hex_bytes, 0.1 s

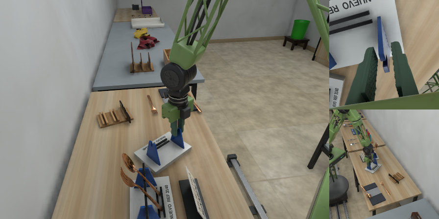R 40 515 621, 0 100 0, 74 0 67, 22. Base. Camera 582, -1 55 84, 100 1 0

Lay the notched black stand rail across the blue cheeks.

7FF8007D4800800800C9D800800800
